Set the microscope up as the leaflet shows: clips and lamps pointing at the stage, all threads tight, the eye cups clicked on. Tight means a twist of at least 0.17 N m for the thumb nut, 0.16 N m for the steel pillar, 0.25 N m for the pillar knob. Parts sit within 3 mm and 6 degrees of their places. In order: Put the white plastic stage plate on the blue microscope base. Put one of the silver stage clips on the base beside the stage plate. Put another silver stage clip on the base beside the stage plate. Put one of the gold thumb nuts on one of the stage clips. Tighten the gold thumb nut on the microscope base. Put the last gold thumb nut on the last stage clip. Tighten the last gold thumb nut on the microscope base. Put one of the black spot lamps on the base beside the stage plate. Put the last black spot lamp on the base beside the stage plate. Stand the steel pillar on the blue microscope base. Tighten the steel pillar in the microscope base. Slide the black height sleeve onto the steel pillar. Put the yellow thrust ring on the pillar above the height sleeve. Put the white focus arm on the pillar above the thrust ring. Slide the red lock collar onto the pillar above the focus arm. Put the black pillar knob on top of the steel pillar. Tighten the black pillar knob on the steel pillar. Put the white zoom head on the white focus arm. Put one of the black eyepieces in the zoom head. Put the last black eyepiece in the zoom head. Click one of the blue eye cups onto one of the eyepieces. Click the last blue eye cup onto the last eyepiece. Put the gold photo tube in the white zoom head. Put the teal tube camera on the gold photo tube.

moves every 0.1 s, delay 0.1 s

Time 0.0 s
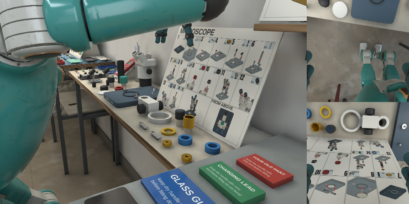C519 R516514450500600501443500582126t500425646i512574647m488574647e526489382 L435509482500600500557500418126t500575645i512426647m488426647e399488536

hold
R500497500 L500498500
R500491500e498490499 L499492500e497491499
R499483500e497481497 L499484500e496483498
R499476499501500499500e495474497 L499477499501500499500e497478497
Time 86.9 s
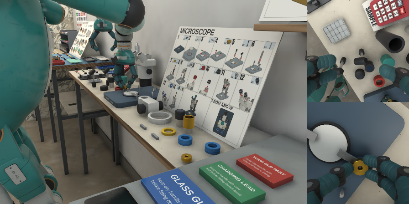C519 R469564504500600500415500552014t500486645i512515646m488517646e483494431 L439533558500600500600500499058t500538636i512463637m488463637e367469575

R500500499500520500500
R500499500500505500500
hold
hold
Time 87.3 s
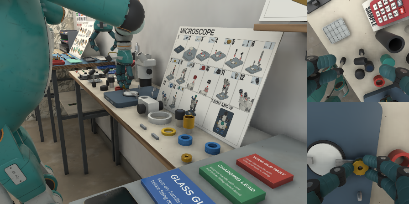C519 R469564504500600500442500581013t500486645i512515646m488517646e482496430 L439533558500600500600500499058t500538636i512463637m488463637e367469575

Rt500510496i500493497m500492497
Rt500501500i500499500m500499500
Rt500499500i500501500m500501500
Rt500497500i500503500m500502500
Rt500497500i500504500m500503500
Rt500492500i500506500m500506500
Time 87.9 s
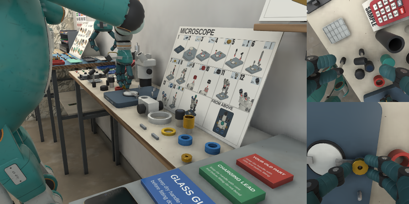C519 R469564504500600500442500581019t500483645i512518646m488520646e482496431 L439533558500600500600500499058t500538636i512463637m488463637e367469575

Ri500506500m500506500
Ri500504500m500503500
hold
Rm500499500
R500501500500487500500
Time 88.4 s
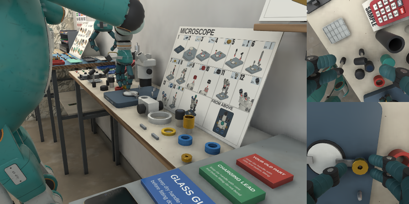C519 R469564504500600500442500581032t500476645i512524646m488525646e482496431 L439533558500600500600500499058t500538636i512463637m488463637e367469575

R501502500500464500500
R501502501500448500500
R501500502500444501500
R500500502499444501500
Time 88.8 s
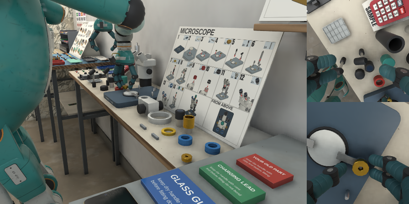C519 R469564504500600500411500546032t500475645i512524646m488524646e483494431 L439533558500600500600500499058t500538636i512463637m488463637e367469575

R500500502500443500500
R499500501500442500500
R500499501500443501500
R499500501500443501500
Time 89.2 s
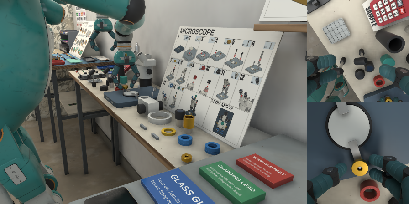C519 R469564505501600499408500461032t500475645i512524646m488524646e483491433 L439533558500600500600500499058t500538636i512463637m488463637e367469575

R499500501500443500500
R499500501500456500500
R500500501500479500500
Rt500505500i500496500m500496500
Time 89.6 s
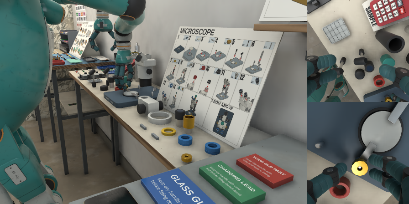C519 R469564505501600499462500407032t500475645i512524646m488524646e483488434 L439533558500600500600500499058t500538636i512463637m488463637e367469575

hold
Rt500505500i500496500m500496500
Rt500505500i500496500m500496500
Rt500505500i500496500m500496500
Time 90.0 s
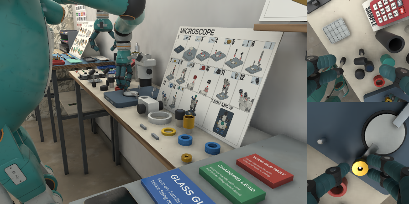C519 R469564505501600499467500406024t500480645i512520646m488521646e483488434 L439533558500600500600500499058t500538636i512463637m488463637e367469575

Rt500505500i500496500m500496500
Rt500505500i500495500m500496500
Rt500505498i500497499m500497499
Rt500516493i500488496m500488496
Rt500526486i500480491m500480491
Rt500528484i500478490m500477490
Rt500528484i500478490m500477490
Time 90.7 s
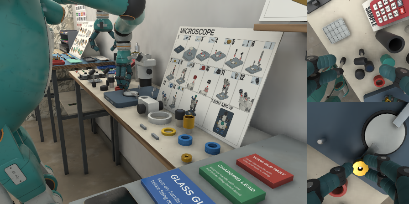C519 R469564506501600499467500406013t500486645i512515646m488516646e483488434 L439533558500600500600500499058t500538636i512463637m488463637e367469575

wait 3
R500499499500516500500
R500499499500532500500
R500499499500537500500
R500499499500537500500
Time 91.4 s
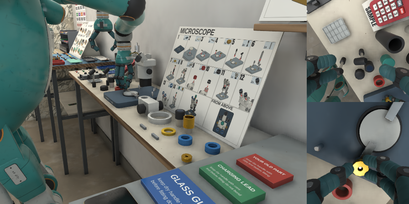C519 R469565505501600499445500416012t500486645i512515646m488516646e483489434 L439533558500600500600500499058t500538636i512463637m488463637e367469575

R500499499500533500500
R500499499500528500500
R500499499500516500500
R500499499500506500500
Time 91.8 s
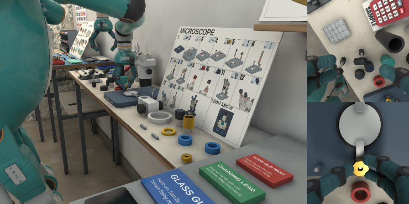C519 R470565505500600499412500452012t500486645i512515646m488516646e483490433 L439533558500600500600500499058t500538636i512463637m488463637e367469575

hold
hold
R499499499500514499500
R500499499500525499500
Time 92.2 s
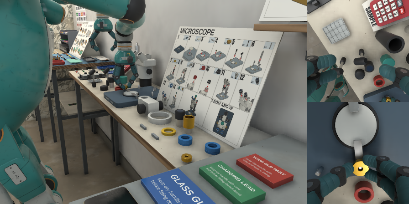C519 R470565505500600499410500457012t500486645i512515646m488516646e483490433 L439533558500600500600500499058t500538636i512463637m488463637e367469575

R500499499500518500500
R500499500500507500500
hold
hold
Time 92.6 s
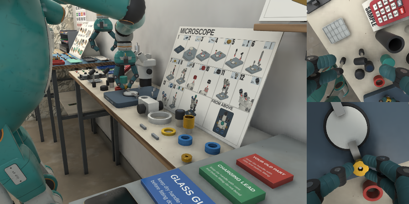C519 R470565505500600499402500479012t500486645i512515646m488516646e483491433 L439533558500600500600500499058t500538636i512463637m488463637e367469575

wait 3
R499498500
hold
hold
R500498499500515500500
R500499499500526500500
R500499499500519500500
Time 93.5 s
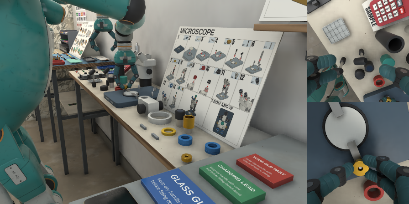C519 R470564505500600499401500487012t500486645i512515646m488516646e483491433 L439533558500600500600500499058t500538636i512463637m488463637e367469575

hold
hold
R499499500500515500500
R499499499500526500500
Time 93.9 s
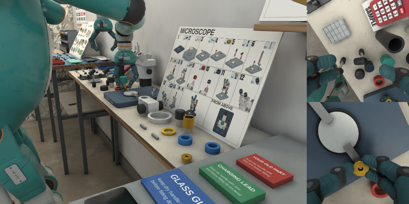C519 R470564505500600499400500503012t500486645i512515646m488517646e483492432 L439533558500600500600500499058t500538636i512463637m488463637e367469575

R499499500500519500500m500476489
Ri500481491m500474488
R500499502500502499500i500484493m500473488
hold
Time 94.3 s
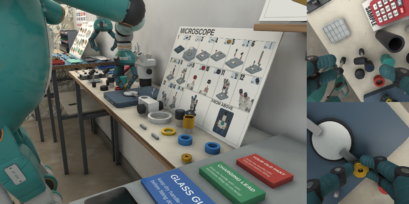C519 R469564504499600499404500528011t500487645i512511645m488518647e483493432 L439533557500600500600500499058t500538636i512463637m488463637e367469575

hold
R501499502501513500500
R500499502501524500500
R501499502500518499500i500487493m500472487
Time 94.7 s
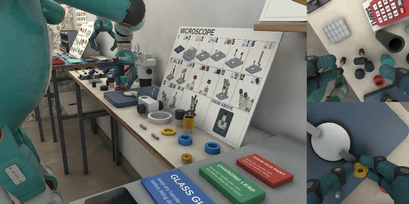C519 R469564504499600499407500536011t500487645i512510645m488518647e483493431 L439533558500600500600500499058t500538636i512463637m488463637e367469575

hold
Ri500490495
hold
R502498503501501500500t500521490i500493497m500477491
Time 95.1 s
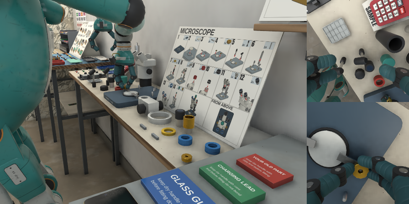C519 R469564503500600499413500550010t500487644i512508644m488519647e483494431 L439533557500600500600500499058t500538636i512463637m488463637e367469575

Rt500507497i500498499m500492498
Rt500499500i500501500m500501500
R502499504t500498500i500502500m500502500
Rt500497500i500503500m500503500
Rt500496500i500504500m500503500
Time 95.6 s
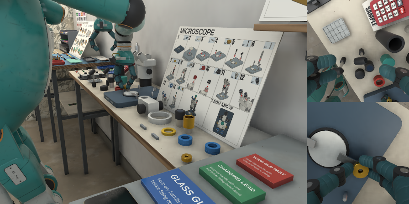C519 R469564503499600499414500551014t500485645i512510645m488521647e483494431 L439533557500600500600500499058t500538636i512463637m488463637e367469575

Rt500490500i500514500m500507499
Ri500517501m500505499
Ri500519502m500501500
hold
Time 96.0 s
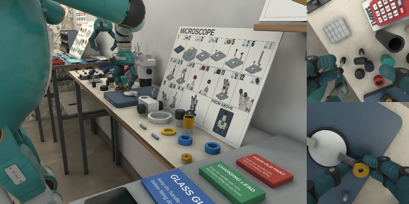C519 R469564504499600500414500551029t500477645i512519645m488527647e483494431 L439533558500600500600500499058t500538636i512463637m488463637e367469575

Rt500499501i500502501m500498500
R500500499i500497501
Ri500496500
hold
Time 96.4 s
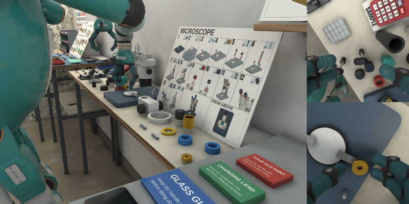C519 R469564504499600500414500551036t500474646i512528647m488525647e483494431 L439533558500600500600500499058t500538636i512463637m488463637e367469575

hold
hold
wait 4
R500492500
R501485497t500498500i500502500m500502500
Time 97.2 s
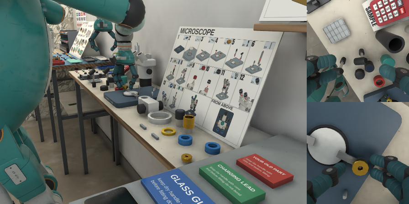C519 R469564504499600500414500551035t500474646i512526646m488525647e483494431 L439533558500600500600500499058t500538636i512463637m488463637e367469575

R506484485500497500500e510495485
R512488470500494500500
R517493457500492500500
R520497449499490500500
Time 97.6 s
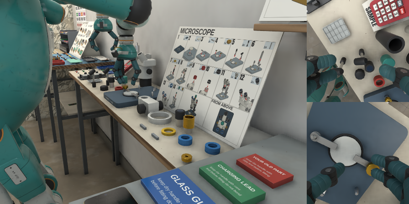C519 R473558495500600500411500545038t500472646i512527647m488527647e488491424 L439533558500600500600500499058t500538636i512463637m488463637e367469575

R521498445499489500500
R521497444500489501500
R522497444500489501500
R522498445499490500500
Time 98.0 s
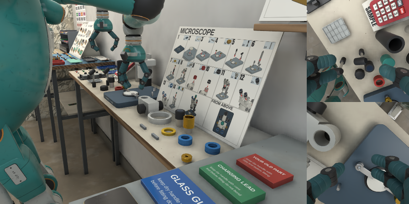C519 R483556471500600500405500530038t500472646i512527647m488527647e495489400 L439533558500600500600500499058t500538636i512463637m488463637e367469575

R521498446499490500500
R521498446500489501500
R521497446500489501500
R521497445499490500500
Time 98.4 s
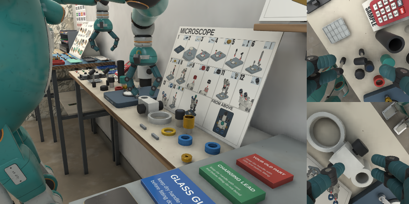C519 R493556447500600500401500514038t500472646i512527647m488527647e495483376 L439533558500600500600500499058t500538636i512463637m488463637e367469575

R521498446500490500500e486478454
R521499446500489500500
R521500445500489500500
R521502445500490500500
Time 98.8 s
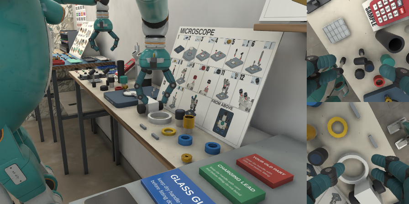C519 R502555422500600500400500498038t500472646i512527647m488527647e489474354 L439533558500600500600500499058t500538636i512463637m488463637e367469575

R522504445500490500500
R522506446500489500500
R521508446500489500500
R521509447500490500500
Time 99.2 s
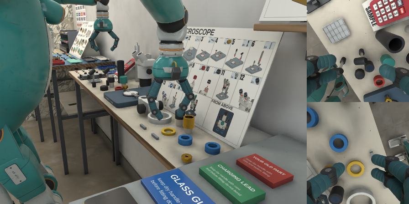C519 R512557398500600500402500482038t500472646i512527647m488527647e480467340 L439533558500600500600500499058t500538636i512463637m488463637e367469575

R519509452499491500500
R516508459499491500500
R511505470500494500500
R507503481500496499500
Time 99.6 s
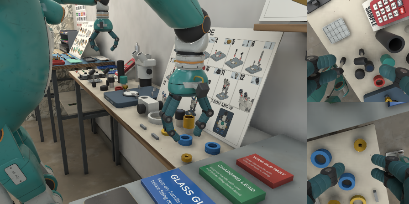C519 R520561378500600500405500469038t500472646i512527647m488527647e475464334 L439533558500600500600500499058t500538636i512463637m488463637e367469575

R504502490
hold
R500500500
hold
R500501500
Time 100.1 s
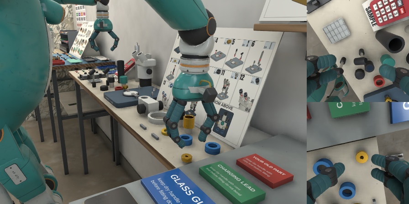C519 R522562375500600500406500466038t500472646i512527647m488527647e473463333 L439533558500600500600500499058t500538636i512463637m488463637e367469575

R498507500
R496515500500500501500
R497520499e505507504
R498520499
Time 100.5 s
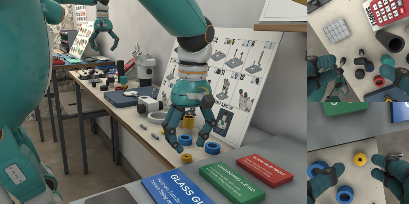C519 R521566374500600500406499467038t500472646i512527647m488527647e474465333 L439533558500600500600500499058t500538636i512463637m488463637e367469575

R499516500
R500510500
R500505500
hold
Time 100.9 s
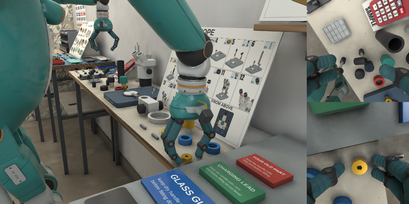C519 R520572374500600500406500466038t500472646i512527647m488527647e476468334 L439533558500600500600500499058t500538636i512463637m488463637e367469575

hold
Rt500506500i500495500m500495500
hold
Rt500506500i500495500m500495500
Rt500506500i500495500m500495500
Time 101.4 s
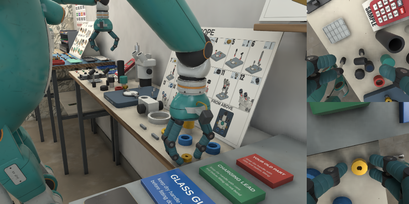C519 R520572374500600500406500466030t500477646i512524647m488523647e476468335 L439533558500600500600500499058t500538636i512463637m488463637e367469575

Rt500506500i500495500m500495500
Rt500506500i500495500m500495500
Rt500506500i500495500m500495500
Rt500501500i500495500m500498500
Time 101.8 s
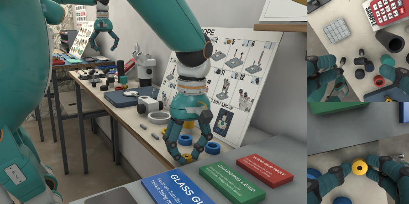C519 R520572374500600500406500466019t500483646i512518647m488519647e476468334 L439533558500600500600500499058t500538636i512463637m488463637e367469575

Ri500495500m500500499
Rt500505498i500498499m500497499
Rt500511496i500496498m500493498
Rt500513495i500495497m500492497
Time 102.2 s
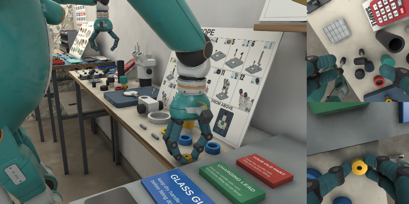C519 R520572374500600500406500466017t500483646i512516647m488518647e476468334 L439533558500600500600500499058t500538636i512463637m488463637e367469575

Rt500511496i500494498m500492498
Ri500493497m500491497
hold
R500497500i500492497
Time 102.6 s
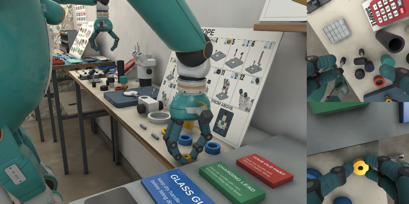C519 R520572374500600500406500466015t500486645i512517646m488518647e476468334 L439533558500600500600500499058t500538636i512463637m488463637e367469575

R500491500t500510496
R500484500
R500479500m500490497
R500479500t500511496
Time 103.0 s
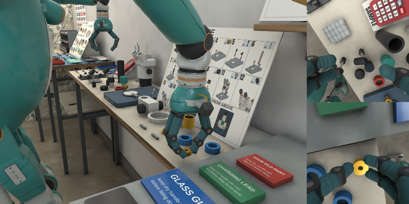C519 R520567374500600500406500466015t500486645i512516646m488518647e475466334 L439533558500600500600500499058t500538636i512463637m488463637e367469575

R500483501
R500490500i500491497
Rt500512495
R500499500m500490497
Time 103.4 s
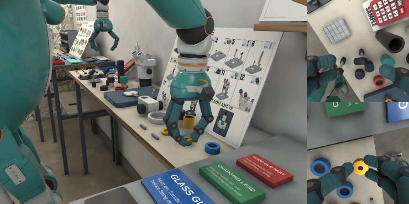C519 R520561374500600500406500466014t500486646i512516646m488518647e473462332 L439533558500600500600500499058t500538636i512463637m488463637e367469575

hold
Rm500489496
R499500503500497500500t500513495i500490497
R497499509500490500500
R495498518500481500500
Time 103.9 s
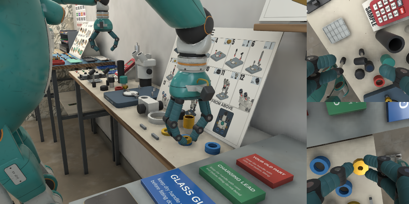C519 R520561375500600500407500463014t500486646i512516646m488517646e473462332 L439533558500600500600500499058t500538636i512463637m488463637e367469575

R492496527501471501500
R489495535501462501500
R487494539500456500500
R486495541500454500500
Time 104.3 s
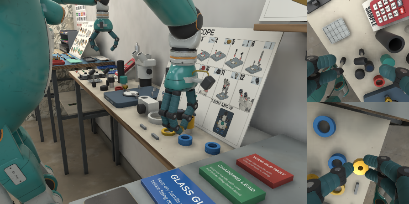C519 R516559388499600500436500423014t500486646i512516646m488517646e476464335 L439533558500600500600500499058t500538636i512463637m488463637e367469575

R487495542501453501500e515507517
R487494542501453501500
R487494542500453501500
R486494542500453501500
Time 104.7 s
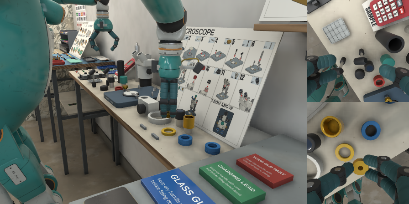C519 R510556407499600500503500400014t500486646i512516646m488517646e482468342 L439533558500600500600500499058t500538636i512463637m488463637e367469575

R487494541500454501500
R486494542500453501500
R486494541500453501500
R487495541500453501500e515505534
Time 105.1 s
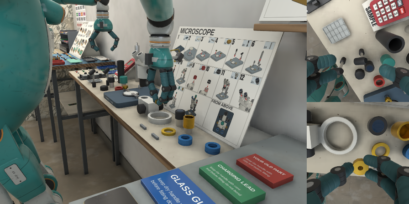C519 R503554425499600498568500427014t500486646i512516646m488517646e489473354 L439533558500600500600500499058t500538636i512463637m488463637e367469575

R487495542501454500500e514503536
R486496542501453500500
R486499541500453501500
R487502541500454500500
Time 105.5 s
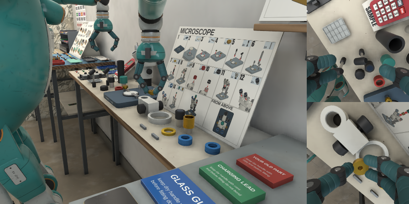C519 R497552444500600498600500490014t500486646i512516646m488517646e495475369 L439533558500600500600500499058t500538636i512463637m488463637e367469575

R486505542500453500500
R486507542500453500500
R487509541500453500500
R487509539500456500500
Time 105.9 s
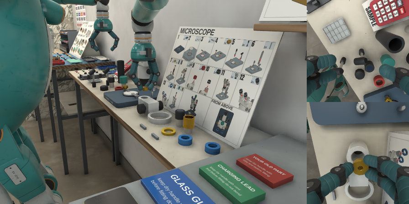C519 R491554462502600498581500558014t500486646i512516646m488517646e498479388 L439533558500600500600500499058t500538636i512463637m488463637e367469575

R488509535500460500500
R491506528501468500500
R494504519500478500500
R497502510500487500500
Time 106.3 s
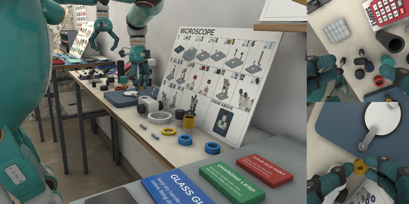C519 R486558476503600499539500592014t500486646i512516646m488517646e497482403 L439533558500600500600500499058t500538636i512463637m488463637e367469575

R499501504
hold
hold
hold
R495504501502500500500
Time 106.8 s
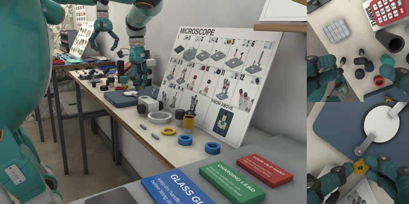C519 R485558478503600499532500595014t500486646i512516646m488517646e496482406 L439533558500600500600500499058t500538636i512463637m488463637e367469575

R491507502503500500500
R492507501502500501500
R496505501501500501500
R499504500
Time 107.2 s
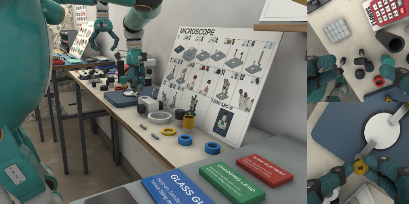C519 R483560479502600502532498595014t500486646i512516646m488517646e496484406 L439533558500600500600500499058t500538636i512463637m488463637e367469575

R501504500
R501504500
R500504500
R500503500
